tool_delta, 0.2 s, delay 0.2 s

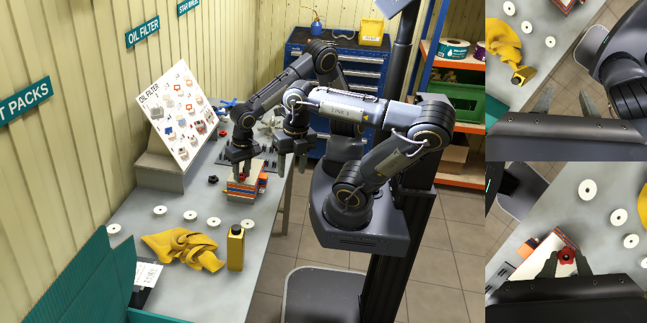R 9 803 1174, -1 100 1, -81 0 -58, 34. L 146 638 957, -1 100 0, 94 1 35, 52. Base. Camera 918, 1 54 84, 100 -2 0

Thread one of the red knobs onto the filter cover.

R500500501499500599467 L500500500 B500500500
